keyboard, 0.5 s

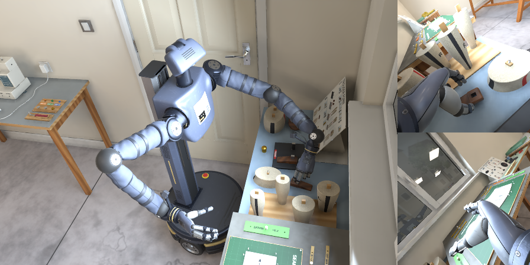R -123 1167 760, 99 9 12, 13 -12 -98, 96, tips 15 -12 123, 21 106 124, 4 106 125, -13 107 122, -28 104 102. L 286 1410 1133, -16 99 7, 45 1 89, 55, tips 15 -12 125, 23 -82 125, 6 -82 126, -10 -40 66, -22 -39 60. Base. Camera 1477, -10 68 73, 99 15 0

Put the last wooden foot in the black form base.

L> a3 f17
